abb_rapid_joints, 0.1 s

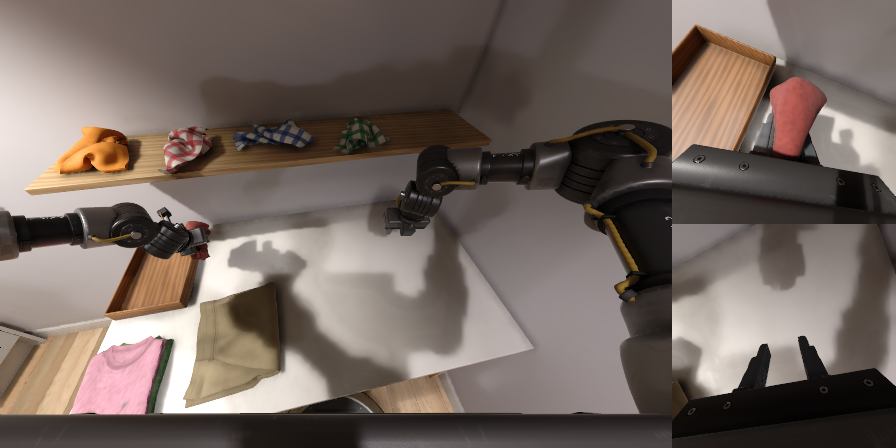R joints 95 27 -110 103 -65 -19 -17, 584 -190 992, 35 1 -94, 2 -100 -1, 40. L joints 90 57 -124 102 -35 -41 -36, 590 461 936, 60 22 -77, 35 -94 0, 22. Torso joints 832. Base. Head 0 48. Camera 129 0 1527, 67 0 -74, 0 -100 0
T_ROB_R: MoveAbsJ [95.0,26.9,-110.1,102.5,-65.4,-18.9,-17.2], vmax, fine, tool0;
T_ROB_R: g_MoveTo 39.8;
T_ROB_L: MoveAbsJ [89.5,56.7,-123.6,102.0,-34.7,-41.1,-35.8], vmax, fine, tool0;
T_ROB_L: g_MoveTo 22.3;
Set_torso [832.4];
Set_base [0.0,0.0,0.0];
Set_head [-0.1,47.9];

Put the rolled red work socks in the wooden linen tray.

T_ROB_L: MoveAbsJ [89.0,58.0,-123.4,97.6,-32.1,-37.7,-39.3], vmax, fine, tool0;
T_ROB_L: g_MoveTo 21.2;
Set_head [-0.2,48.0];
